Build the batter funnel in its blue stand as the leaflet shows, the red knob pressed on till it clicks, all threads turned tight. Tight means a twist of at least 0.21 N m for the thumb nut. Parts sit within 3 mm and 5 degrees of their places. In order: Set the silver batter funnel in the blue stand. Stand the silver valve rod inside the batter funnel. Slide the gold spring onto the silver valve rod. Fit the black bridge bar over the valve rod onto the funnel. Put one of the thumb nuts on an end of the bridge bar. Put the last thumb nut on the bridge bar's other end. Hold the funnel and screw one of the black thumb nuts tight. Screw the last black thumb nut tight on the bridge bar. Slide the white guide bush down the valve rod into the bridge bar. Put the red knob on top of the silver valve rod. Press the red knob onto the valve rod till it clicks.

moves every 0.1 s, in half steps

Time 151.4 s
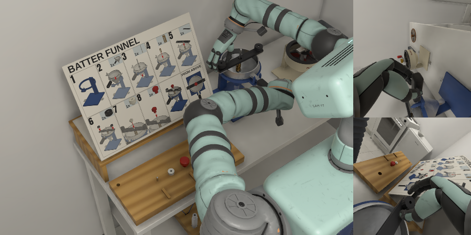C549 R529754527499600500420499439038t512514604i520565605m505565605e596706490 L567762506460571558418500443018t512477604i517446605m503445605e510704426

hold
hold
R501494494t500501500m500499500
Rt501505500i499498500m500497500
Rt500502500i500498500m500498500
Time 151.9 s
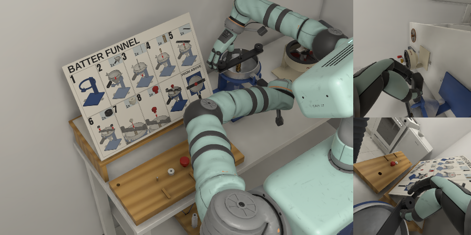C549 R530754527499600500420499439035t513516604i520564605m505563605e596706491 L567762506460571558418500443018t512477604i517446605m503445605e510704426

Rt500507500i500492500m500495500
R500494496t500504500i500490500m500495500
Rt500504500i500495500m500495500
Rt500499500i500495500m500495500
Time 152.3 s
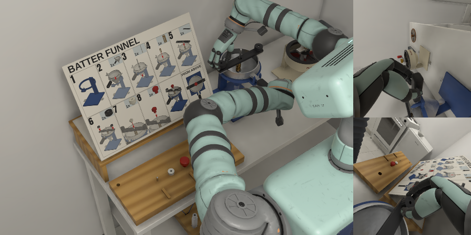C549 R530754527499600500420499439024t513520604i520556605m505558605e596706491 L567762506460571558418500443018t512477604i517446605m503445605e510704426

Rt500501500i500499500m500499500
Rt500506499i499497499m500498499
Rt501512497i499495498m500496498
Rt501509498i499496499m500497499
R500496496501508498500i500496499m500497499
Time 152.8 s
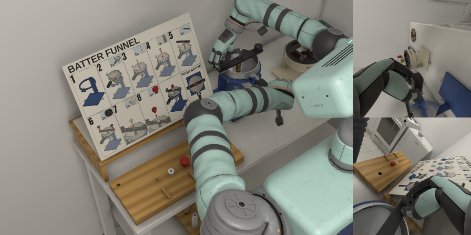C549 R530754527500600500420500440021t513522604i520554605m505556605e596706491 L567762506460571558418500443018t512477604i517446605m503445605e510704426

R500496496501546498500
R500496496500588500500t501508498m500496499
R503496495500606500500t501509498i499495499
R501496494500608500500t501510498m500495499
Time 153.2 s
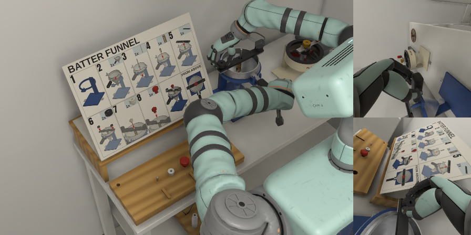C549 R530754527502600500400502501020t512522604i520554605m505556605e614705494 L567762506460571558418500443018t512477604i517446605m503445605e510704426

R499496495501606503500t502511498i499494499m500494498
R499496495501604503500
R499496495499606502500
R499496495500610500500
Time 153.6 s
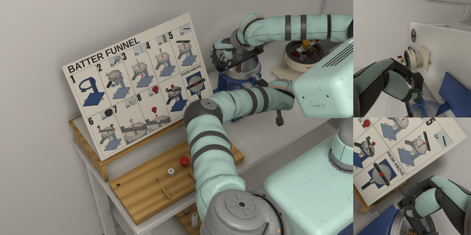C549 R530754527500600499432501573020t512523604i520554606m506557605e619697494 L567762506460571558418500443018t512477604i517446605m503445604e510704426

R500496496503610499500
R499496497503610499500
R499496497501610498500
R500496496501610498500t501507498i499494498m499494498e402488482
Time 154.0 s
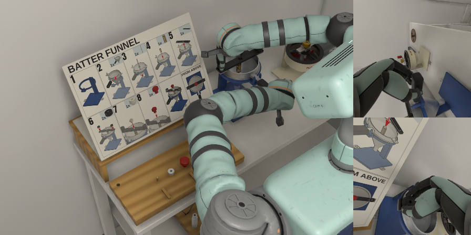C549 R530754527499600499509501600020t513523604i521555606m506557605e604695493 L567762506460571558418500443018t512477604i517446605m503445604e510704426

R500496496501610498500t500503499i499498499m500498499
R500496496501600498500t499500500i500501500m500501500
R500496496501526498500t499499500m500502500
R500496496501440498500t500499500i500502500m500502500
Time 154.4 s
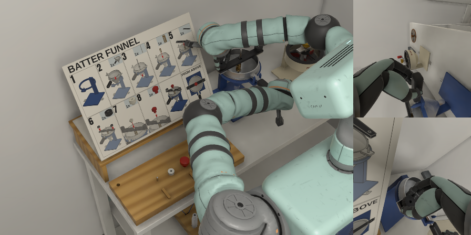C549 R529754527499600500545501589023t513522604i521556606m506558605e589693489 L567762506460571558418500443018t512476604i517446605m503445605e510704427

R502496497501400498500t500498500i500502500m500502500
R502496497501392498500t500496500i500504500m500504500
R500496496500390500500m500503500e589510515
R498496496500390500500i500503500m500501500
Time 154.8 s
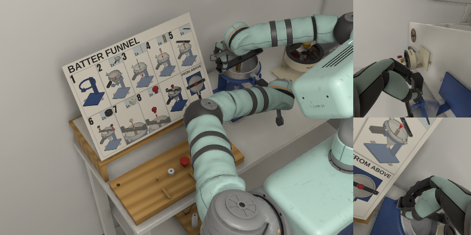C549 R530754526501600499466501594030t513518604i521560606m506562605e609695494 L567762506460570558418500443018t512476604i517446605m503445604e510704426

R498494496502390501500t500499500
R499494497499390502500
R500496500499392502500i499500500
R500496500501396503500
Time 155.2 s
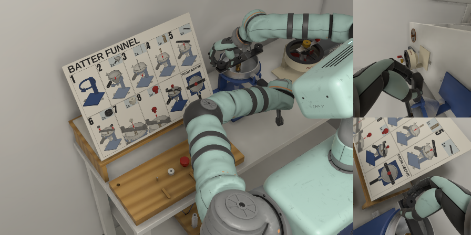C549 R530754527501600500408501538031t513518604i520562606m506561605e620698494 L567762506460570558418500443018t512476604i517446605m503445604e510704427

R499496502500396500500
R498496499500392500500t500502500i500497499m500498500
R498496496499390502500t500505500i500493499m500495500
R498496496499396502500i500494500
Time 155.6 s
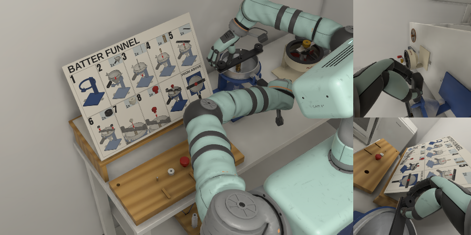C549 R530754527500600500409500459025t513520604i520558605m506558605e609706493 L567762506460571558418500443018t512476604i517446605m503445604e510704427

R497496494502464501500t500504500i500496500m500495500
R500496493503552499500t499500500i500501500m500499500
R503496495501598498500t500506498i500499499m500499499e594482513 Lt501476491
R503496495500610500500t501510497i499497499m500497498
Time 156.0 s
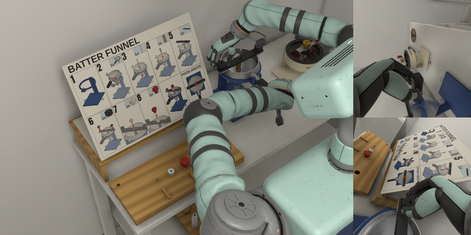C549 R530754527501600500400501497022t512522604i520556605m506558605e614705494 L567762506460570558418500443018t512476604i517446605m503445604e510704427

R500496496500608500500t501512497i499495499m499494498
R497496494501604503500t501510498
R497496494502606501500i500495499m499493498
R498496496502608501500m500492497
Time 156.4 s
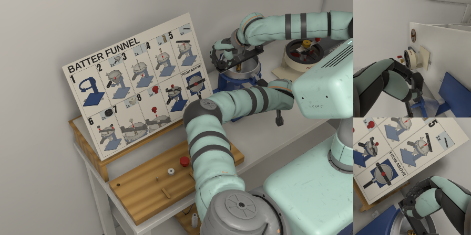C549 R530754526501600499428501570020t512524604i520555605m505558605e618695495 L567762506460571558418500443018t512476604i517446605m503445604e510704427

R499496497502610501500
R499496497502612501500i499495499
R499496497501610498500
R499494497501610498500t500507498i499496499m500493498
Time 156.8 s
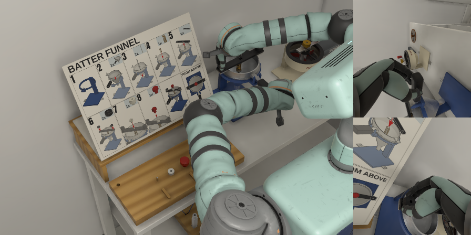C549 R530754527499600498504502600020t513524604i520555605m506558605e604693494 L567762506460571558418500443018t512476604i517446605m503445604e510704427

R499494497502612497500t500503499i500498499m500497499e396490472
R502496497502608497500t499500500i501500500m500501500
R500494496504544498500t499499500i500501500
R500494496503454499500t499499500i500502500m500502500
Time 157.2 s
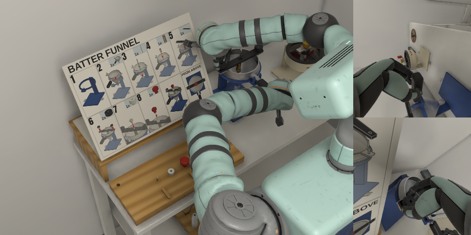C549 R529754527500600499549501587023t513523604i521557605m506559605e588691489 L567762506460571558418500443018t512476604i517446605m503445605e510704427

R504496498502404501500t500498500i499502500m500502500
R504494498502392501500t500497500i500502500m500503500
R499494497502390501500i500502500m500501500e588508517
R498496496502390501500i500501500
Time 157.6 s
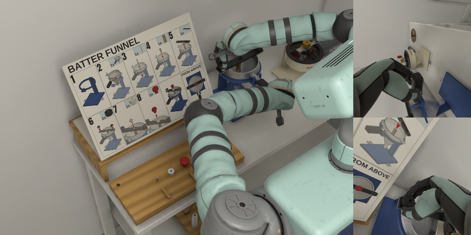C549 R530754527500600499469501595028t513520604i521560605m506562605e607693494 L567762506460570558418500443018t512476604i517446605m503445604e510704427

R498496496500390500500i500501500
R499496497500392500500t500498500i499501500
R501496498502392501500
R498494499501394503500
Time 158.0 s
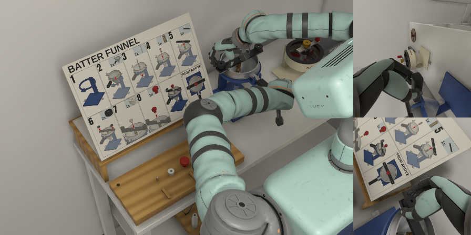C549 R530754526502600500409501542030t513519604i520561605m506561605e619696495 L567762506460571558418500443018t512476604i517446605m503445604e510704426

R497494501499396502500
R497496501499394502500
R499496497501390503500t500504500i500495500m500495500
R498496496502390501500
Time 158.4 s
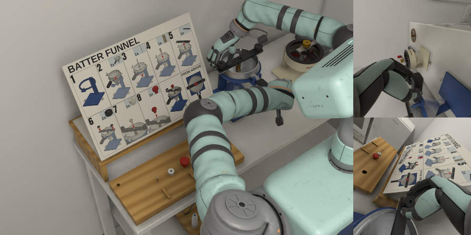C549 R530754527500600500407500462026t513520604i520559605m506559605e610705493 L567762506460571558418500443018t512476604i517446605m503445604e510704426

R497496494502418501500i500495500m500495500
R498496492500464500500t500500501i500496500m500496500
R501496494t500503499i500499499m500499499
Rt500509498i499497499m499497498
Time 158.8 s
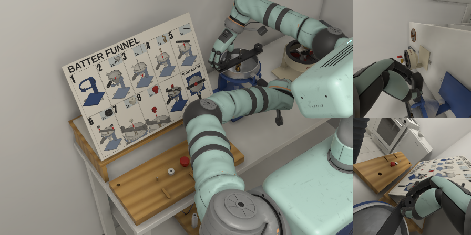C549 R530754527499600499421499439023t513520604i520555605m506556605e596705491 L567762506460571558418500443018t512476604i517446605m503445604e510704427

Rt500511497
Rt500507498m500497499
R499494495501510498500t500508498i500496499m500496499
R499494495501550498500
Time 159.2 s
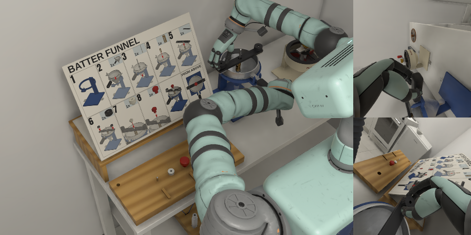C549 R530754527501600500415501447022t513521604i520555605m505556605e598705491 L567762506460571558418500443018t512476604i517446605m503445605e510704426

R500496496500590500500e607492519
R502496497502606501500t501509498
R501496494502608501500t501510498m500496499
R500496493501604503500t502511498i499496499m500495498
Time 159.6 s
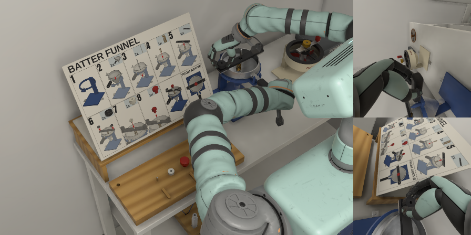C549 R530754527501600500403501523020t512523604i520554605m505557605e618699494 L567762506460571558418500443018t512476604i517446605m503445604e510704426

R499496495499602502500m500494498
R498496496499604502500m500493498
R499496497500606500500i499495499
R499496497503610499500
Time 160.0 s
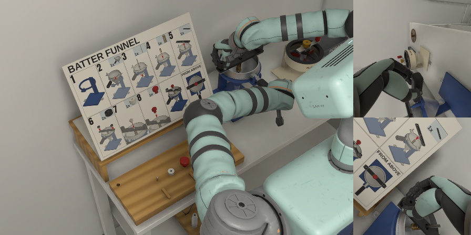C549 R530754527500600498448501586020t513524604i520555605m506557605e615691495 L567762506460571558418500443018t512476604i517446605m503445604e510704426

R499496497503612499500t502508498m500492497
R501496498501610498500
R501496498501610498500t501507499i499495499m499493498e401488479
R500496496502610497500t500503500i500498500m500498500
